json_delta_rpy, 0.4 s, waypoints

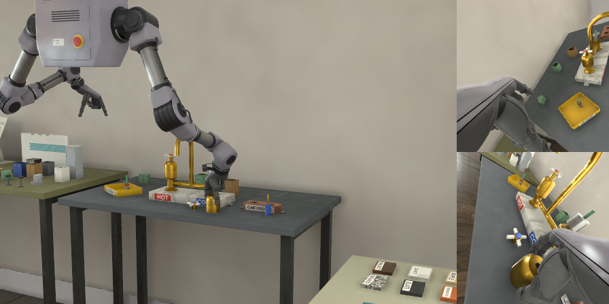R 316 -359 47, 0 0 -100, 68 74 0, 66, tips 15 6 124, 24 86 125, 5 87 126, -11 39 63, -27 38 57. L 414 304 358, 0 0 -100, -85 53 0, 71, tips 15 12 123, 26 -105 125, 5 -44 74, -11 -40 66, -27 -38 59. Base. Camera -1674 -1403 561, 89 44 -14, 44 -90 0

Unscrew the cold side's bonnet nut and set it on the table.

{"right": {"position": {"x": 0.4, "y": -0.2, "z": 16.5}, "thumb": {"thumb_x": 0.1, "thumb_y": 0.1, "thumb_z": 0.0}, "index": {"index_x": 0.3, "index_y": 0.3, "index_z": 0.0}, "middle": {"middle_x": 0.0, "middle_y": 0.6, "middle_z": 0.0}, "ring": {"ring_x": -0.3, "ring_y": 0.0, "ring_z": 1.6}, "little": {"little_x": 0.0, "little_y": 0.0, "little_z": 2.4}}, "left": {"position": {"x": 0.1, "y": -0.1, "z": -0.4}, "thumb": {"thumb_x": 0.1, "thumb_y": 0.6, "thumb_z": 0.4}, "index": {"index_x": 0.2, "index_y": 0.0, "index_z": 0.3}, "middle": {"middle_x": 0.0, "middle_y": 0.3, "middle_z": -0.2}, "ring": {"ring_x": -0.1, "ring_y": 0.0, "ring_z": 0.1}, "little": {"little_x": -0.3, "little_y": 0.1, "little_z": 0.1}}, "base": {"forward": 0.0, "left": 0.4, "turn_left": 0.0}}
